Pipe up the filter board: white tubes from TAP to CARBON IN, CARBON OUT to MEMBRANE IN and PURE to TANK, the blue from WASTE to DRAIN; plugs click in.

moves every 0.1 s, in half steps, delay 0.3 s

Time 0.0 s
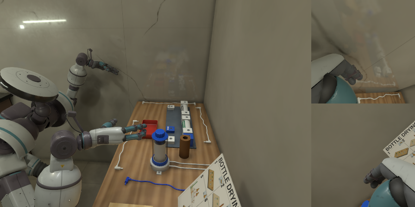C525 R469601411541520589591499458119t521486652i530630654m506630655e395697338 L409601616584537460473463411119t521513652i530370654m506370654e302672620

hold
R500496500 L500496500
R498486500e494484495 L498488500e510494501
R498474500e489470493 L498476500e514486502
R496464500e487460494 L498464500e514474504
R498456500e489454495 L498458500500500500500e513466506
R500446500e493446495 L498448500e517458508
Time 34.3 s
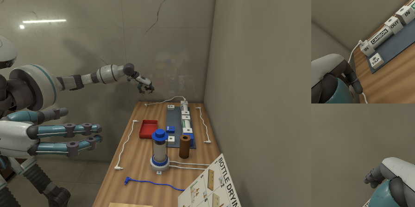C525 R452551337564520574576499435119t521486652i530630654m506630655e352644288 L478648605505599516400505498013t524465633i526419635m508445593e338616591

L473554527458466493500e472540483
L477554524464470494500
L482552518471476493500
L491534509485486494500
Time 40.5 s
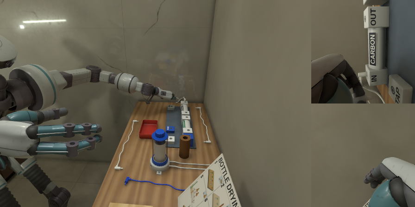C525 R452551337564520574576499435119t521486652i530630654m506630655e352644288 L530654594539549578409508540000t523457633i527430635m509445580e378597589

hold
hold
hold
hold
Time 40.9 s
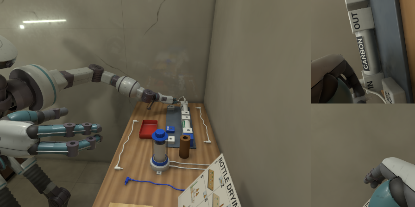C525 R452551337564520574576499435119t521486652i530630654m506630655e352644288 L533659593548537580413508548000t523457633i527430635m509445580e382596589

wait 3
L500510502
L498520504498502502500
L498526504
L498526504496500502500
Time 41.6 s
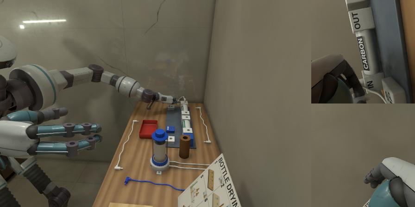C525 R452551337564520574576499435119t521486652i530630654m506630655e352644288 L533659593548538579413508548000t523457633i527430635m509445580e381596589

L500520502
L500516502
L500512500
L500512500
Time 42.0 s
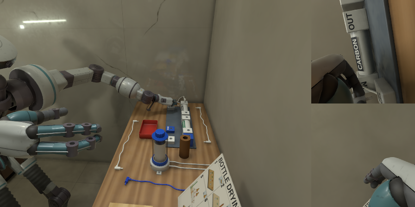C525 R452551337564520574576499435119t521486652i530630654m506630655e352644288 L533664594548539579413508549000t523457633i527430635m509445580e382596588

L500512500
L500510500
L500510500
L500510500
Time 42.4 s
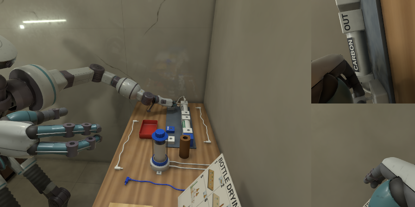C525 R452551337564520574576499435119t521486652i530630654m506630655e352644288 L533667594548540578413508549000t523457633i527430635m509445580e384596588

hold
hold
hold
hold
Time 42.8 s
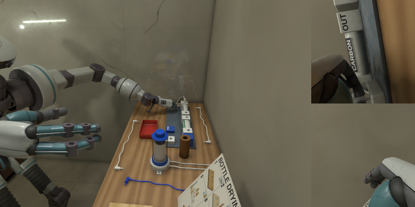C525 R452551337564520574576499435119t521486652i530630654m506630655e352644288 L533668594548540578413509549000t523457633i527430635m509445580e384595588

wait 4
L502512500
L502514502
L500514500
L498512500
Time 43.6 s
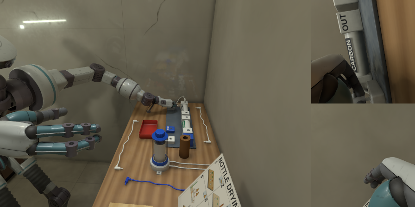C525 R452551337564520574576499435119t521486652i530630654m506630655e352645288 L533668594548540578413509549000t522457633i527430635m509445580e384595588

hold
L502510502
hold
hold
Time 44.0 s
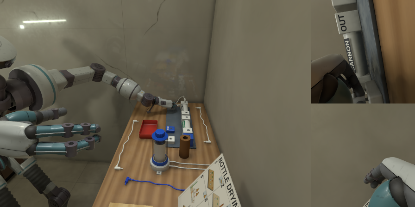C525 R452551337564520574576499435119t521486652i530630654m506630655e352644288 L533669594548540578413509549000t522457633i527430635m509445580e385595587

L502504502m500499499
L500500500t504485493i503513493m500500502
L493496489t502497498i500500498m500501508
L486488480t501505500i498491500m500501509
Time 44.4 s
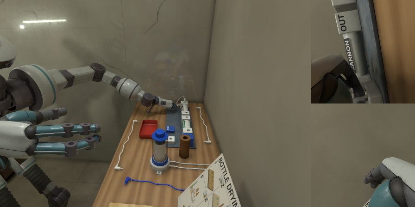C525 R452551337564520574576499435119t521486652i530630654m506630655e352645288 L533669594548540578413508549000t522457633i527430635m509445580e386594587

L486470482502502502500t501506501i497490500m500500508
L489450495t501507501i498491501m500500507
L489454511502500502500t500503500i499497500
L488472521e475502507
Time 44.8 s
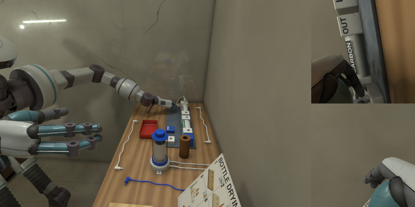C525 R452551337564520574576499435119t521486652i530630654m506630655e352645288 L531667591548540578413508549003t524459633i527425635m509445587e383597588

L491494523e485500504
L496510518e494502501
L499516510e502508498
L500518504
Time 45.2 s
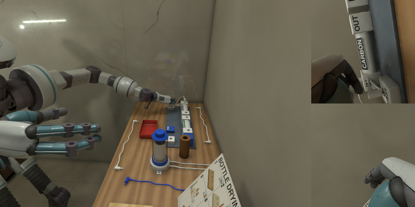C525 R452551337564520574576499435119t521486652i530630654m506630655e352644288 L529659594548540578413506549010t524463633i526420635m509446593e376599590

L498520502
L498524502
L500532502
L500538504i500502500
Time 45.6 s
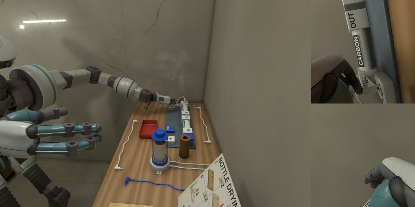C525 R452551337564520574576499435119t521486652i530630654m506630655e352644288 L529662596548540578413507549010t524463633i526419635m509446593e376600590

L498538504502500504500
Li500503500
hold
Li501504499
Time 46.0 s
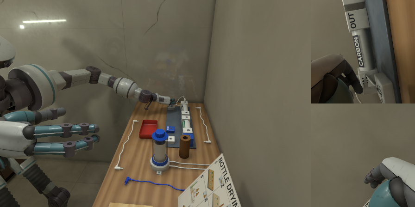C525 R451551336564520574576499435119t521486652i530630654m506630655e352644288 L529662595548539578413509549011t524464633i526418635m509446593e376600589

Li501505499
L499540506
L499544506i501506499
L497548506
L497550506
